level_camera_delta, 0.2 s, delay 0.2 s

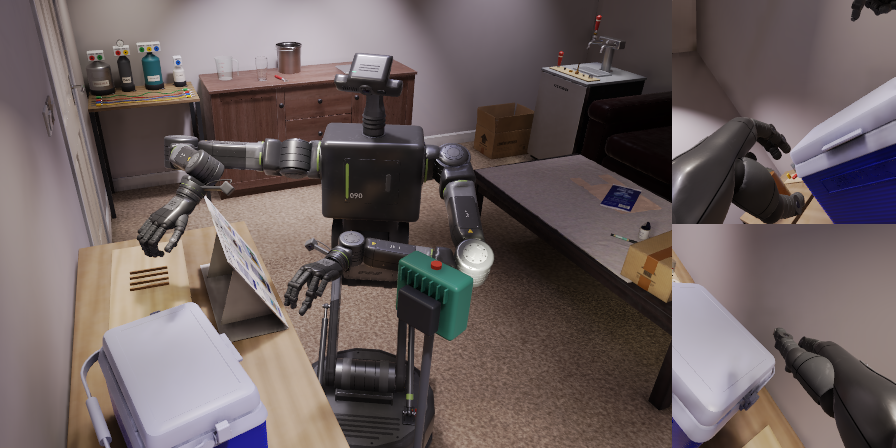R -382 704 1103, -10 96 -24, -59 -25 -77, 0, tips 64 95 80, 23 80 105, 5 84 111, -14 79 106, -32 68 91. L -87 795 1032, -40 64 -65, 34 77 55, 50, tips 15 -14 124, 24 -80 125, 6 -79 125, -10 -40 66, -21 -39 59. Base. Camera 1817, 0 49 87, 100 0 0

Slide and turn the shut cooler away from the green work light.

R502500502501500500500i500499500m500500500r500500500l500499500 L500500500500500500501t500500500i500500500m500499501r500500500l500500500 B500500500
